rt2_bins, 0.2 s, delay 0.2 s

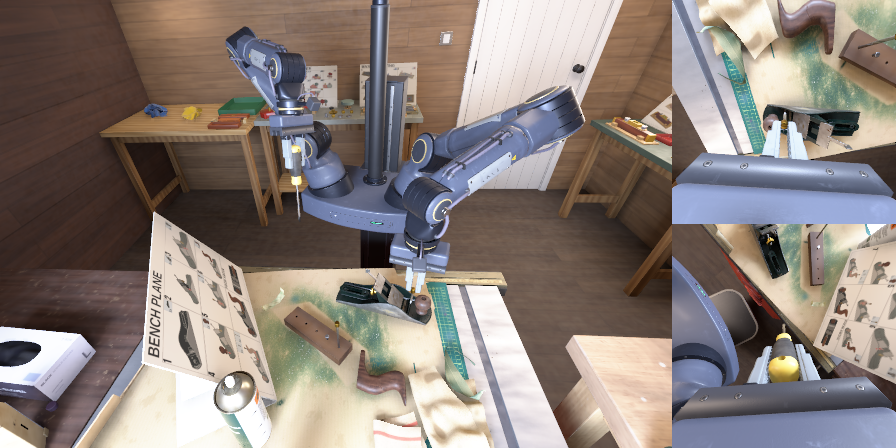R 303 -139 318, 25 7 -97, 92 -34 21, 32. L 477 216 144, 0 0 -100, -1 -100 0, 9. Base. Camera 971 238 670, -75 -30 -59, -34 94 -5

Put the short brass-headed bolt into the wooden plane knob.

0 128 128 128 128 128 128 254 114 129 120 128 128 128 255 128 128 128
